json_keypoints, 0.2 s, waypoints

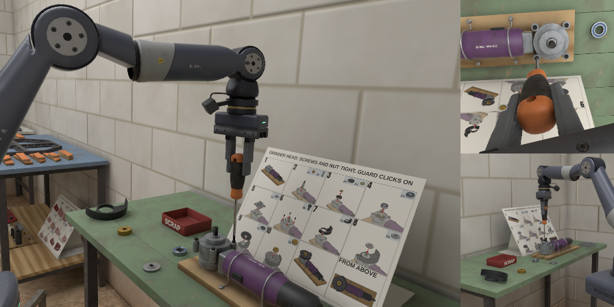R 613 85 248, 1 0 -100, -60 80 -1, 31. Camera 348 -617 411, 32 93 -17, 95 -32 6
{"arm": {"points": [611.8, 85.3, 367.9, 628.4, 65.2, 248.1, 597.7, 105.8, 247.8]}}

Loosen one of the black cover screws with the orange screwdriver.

{"arm": {"points": [611.3, 87.6, 365.3, 621.4, 83.1, 245.3, 602.6, 91.2, 245.2]}}
